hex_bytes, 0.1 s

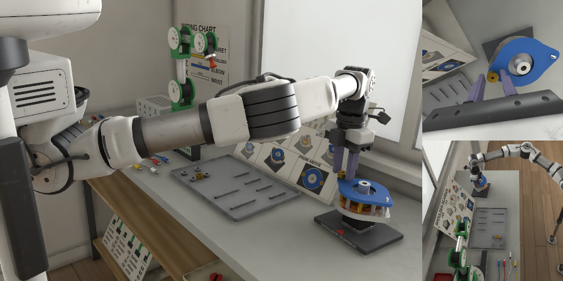R 325 406 850, 0 100 1, 41 1 -91, 33. Base. Camera 538, 0 36 93, 100 0 0

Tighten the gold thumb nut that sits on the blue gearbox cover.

8018008007FC7F1536B20800800800
